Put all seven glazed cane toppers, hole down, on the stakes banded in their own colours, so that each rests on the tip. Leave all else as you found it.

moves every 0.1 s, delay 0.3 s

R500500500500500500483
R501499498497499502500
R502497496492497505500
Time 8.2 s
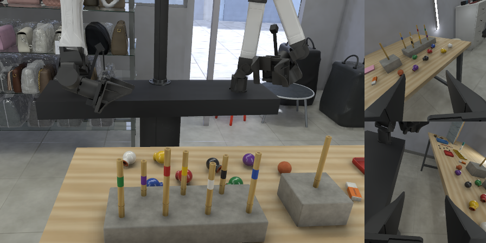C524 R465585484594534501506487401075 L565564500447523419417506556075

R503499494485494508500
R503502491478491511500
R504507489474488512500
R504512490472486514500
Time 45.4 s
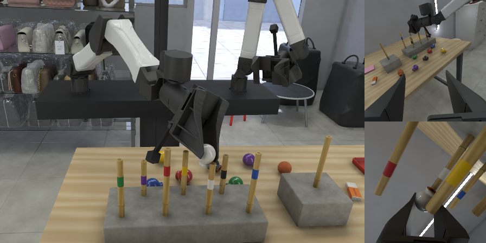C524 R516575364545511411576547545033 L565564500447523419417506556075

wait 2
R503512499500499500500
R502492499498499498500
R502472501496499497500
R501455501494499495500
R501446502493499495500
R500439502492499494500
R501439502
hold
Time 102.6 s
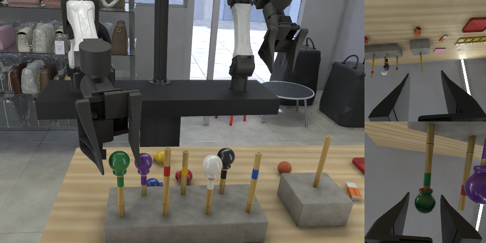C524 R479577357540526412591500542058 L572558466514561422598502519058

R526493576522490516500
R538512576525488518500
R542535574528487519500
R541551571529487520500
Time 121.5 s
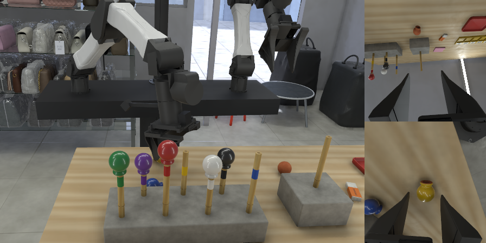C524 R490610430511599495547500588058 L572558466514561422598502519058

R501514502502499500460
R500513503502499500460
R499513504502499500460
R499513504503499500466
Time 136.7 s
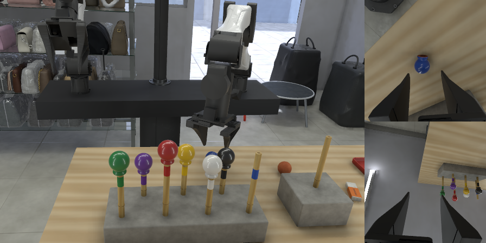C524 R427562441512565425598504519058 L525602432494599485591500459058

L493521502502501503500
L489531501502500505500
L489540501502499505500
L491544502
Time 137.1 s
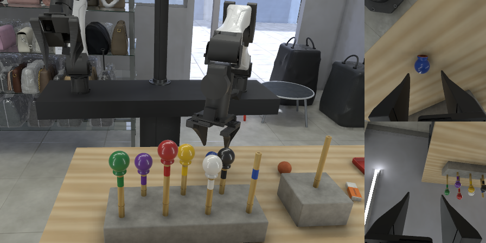C524 R424560440511565424598504517058 L525602432494599486591500459058

L494544505503499503500
L497540507504499501500
L498531507504499501500
hold
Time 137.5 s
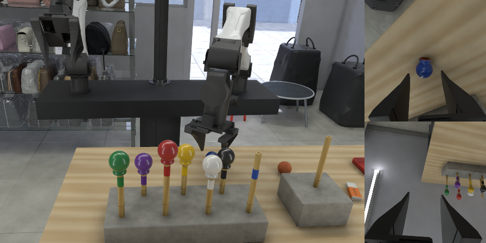C524 R424560441511565425598504518058 L523608432491599486591503459058

hold
L497514504502499501460
L498514504503499500460
L498514505503499500460
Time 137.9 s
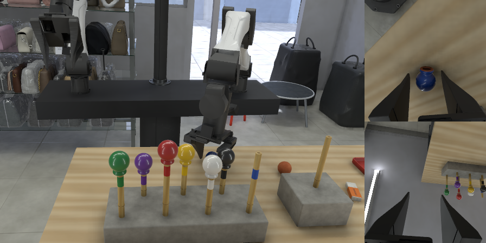C524 R424560441511565425598504518058 L523613433490599487591504459058

L499514505503500500464
hold
hold
L498490501501499501500
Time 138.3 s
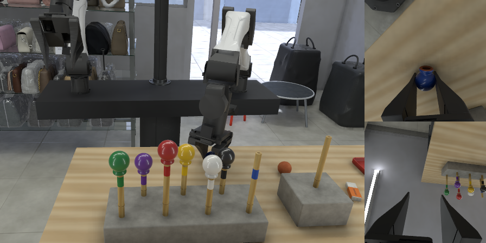C524 R424560440511565425598504518058 L523613433490599487591504459033

L496468494497499503500
L493451480491498506500
L491437464483496509500
L492429451475494512500
L496426446470492515500
L502426442467491516500
L507429439465490517500
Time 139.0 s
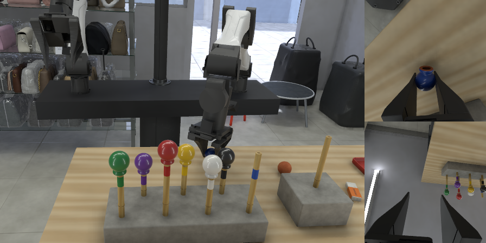C524 R424560440511565425598504518058 L522608430488598483591504460033

L509435440465489517500
L508441441466490517500
L506443442466490517500
L505441442465491518500
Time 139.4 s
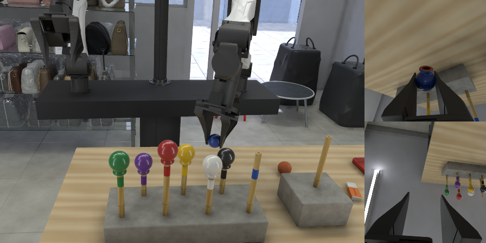C524 R424560440511565425598504518058 L523592418481589459593504464033

L506436442464491518500
L508433442463490518500
L511433441462489517500
L514436439462487517500
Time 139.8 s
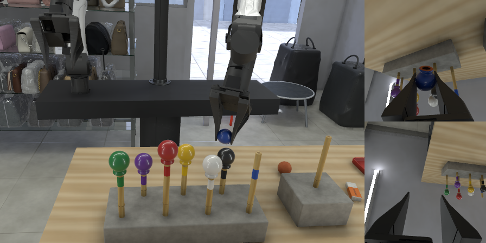C524 R424560440511565425598504518058 L526584406477575438596506471033

L514440438462487517500
L515442438462487517500
L516440439463488517500
L516444442464488516500
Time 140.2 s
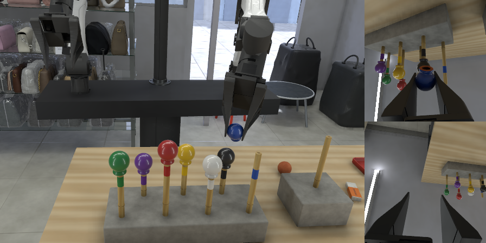C524 R424560440511565425598504518058 L530574393476554419597510478033

L515457448469490515500
L513469453474491513500
L511479459479493510500
L508487463483494508500
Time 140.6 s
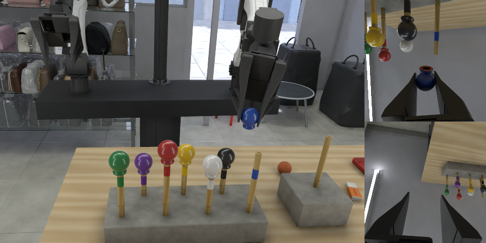C524 R424560440511565425598504518058 L533559380479525405597515483033

L507494469
L505502474
L505505481
hold
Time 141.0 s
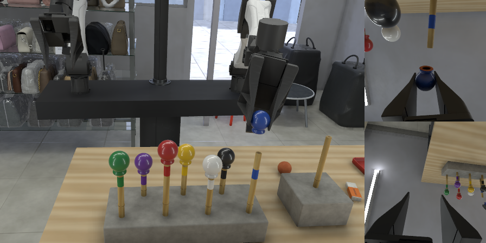C524 R424560440511565425598504518058 L535557371483509402597519485033

hold
hold
L506492493
hold
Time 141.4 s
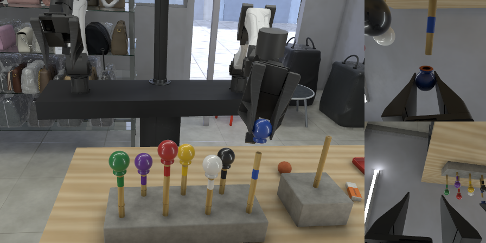C524 R424560440511565425598504518058 L535559367484506401597520485033

L506495493
L505507495499498501500
L504518496502498500500
L504523496503498500500
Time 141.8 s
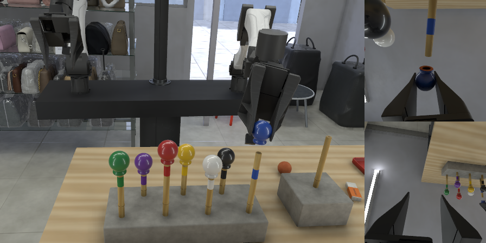C524 R424560440511565424598504518058 L535559366484505401597520485033

L504526495
L503527496504498500500
L503527496
L503526496503498500500
L502524496503498500500
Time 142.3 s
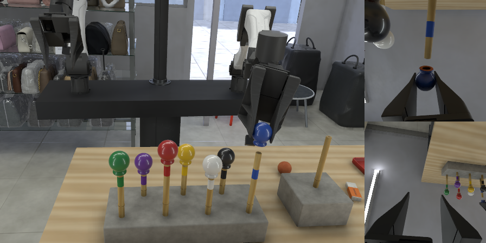C524 R424560440511565424598504518058 L535561366484506401597520486033

L502524495502499500500
L502528495501499500500
L502531495
L502529495501499500500
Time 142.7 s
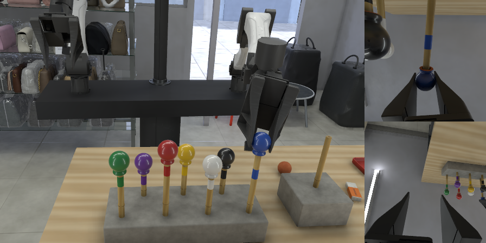C524 R424560440511565424598504518058 L535565366485508401597520487033

L502520495
L502513496
hold
hold
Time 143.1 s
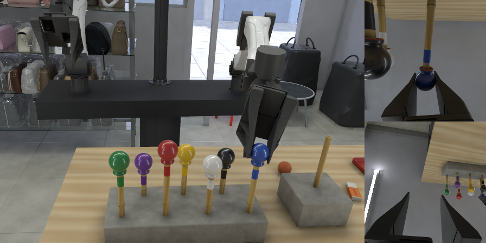C524 R424560440511565424598504518058 L535571366485511402597520487033

L501501498498499500508
L500491498497500500525
L500488499
hold
hold
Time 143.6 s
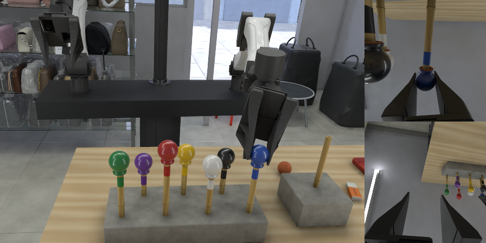C524 R424560440511565424598504518058 L535570365485510402597520487043

L501490501
L504488513501500499500
L508488527504500497500
L512493543511499494500
L515492555517499491500
L516485563521499489500
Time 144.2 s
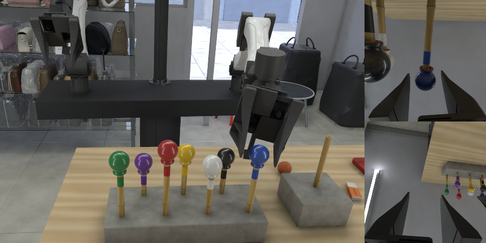C524 R424560440511565424598504518058 L535571366485510402597520487058

L516481569524499487517
L516476572527500485500
L515473573530500483500
L513468570531501483500
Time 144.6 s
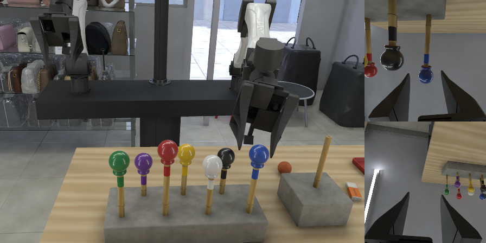C524 R424560440511565424598504518058 L537571379486525404598517490059

L509465564530501483500
L502468547524502486500
L497474533517502489500
L497485524
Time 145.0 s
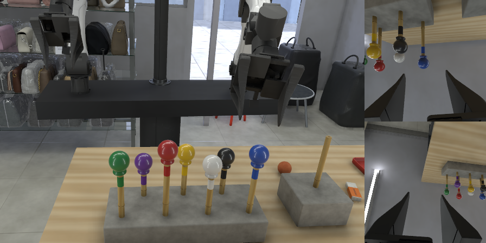C524 R424560440511565424598504518058 L540563394490545411599509493075

hold
hold
hold
hold
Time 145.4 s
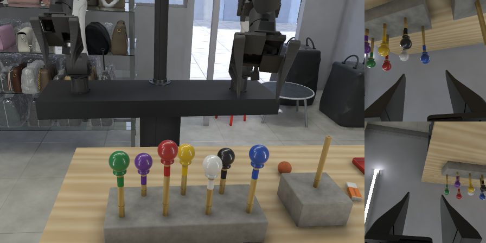C524 R424560440511565424598504518058 L539555400492557418600503492075

hold
hold
hold
hold
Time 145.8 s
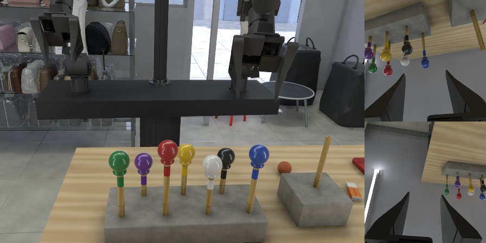C524 R424560440511564424598504518058 L540557403493561421600502493075

hold
hold
hold
hold
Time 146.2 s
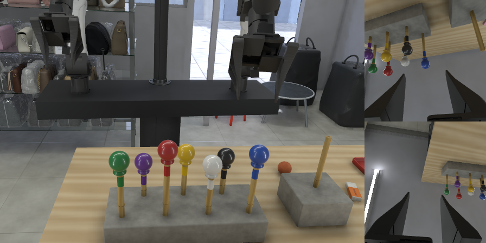C524 R424560440511564424598504518058 L540557403493562421600501493075

hold
hold
hold
hold
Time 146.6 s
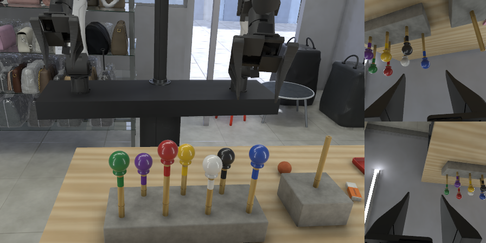C524 R424559440511564424598504518058 L540557403493562421600501493075

done
